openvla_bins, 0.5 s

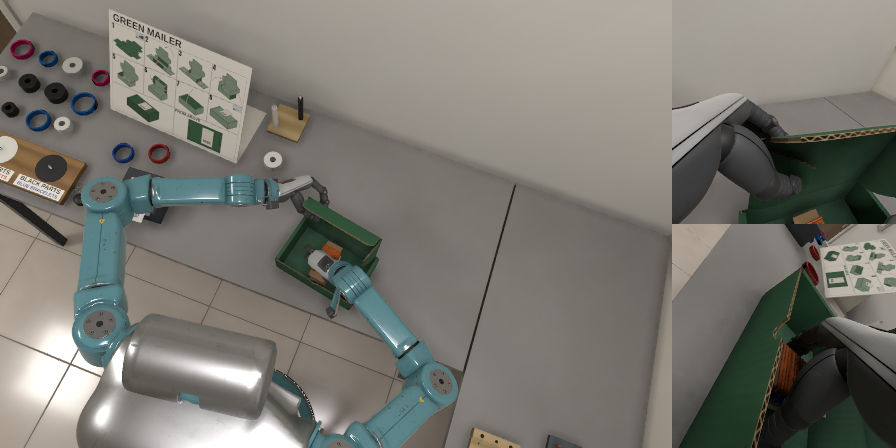R -32 119 1420, 7 19 98, -73 -66 18, 96, tips 15 -15 121, 21 103 125, 5 105 126. L -31 -37 1310, 64 62 46, -52 79 -34, 14, tips 7 -21 124, 21 -50 119, 5 -50 115. Base. Camera 1381, 5 -36 -93

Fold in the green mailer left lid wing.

128 128 128 128 128 128 235 128 128 128 128 125 128 127 130 128 128 128 128 128 128 128 0 139 130 130 127 141 116 126 139 115 128 128 128
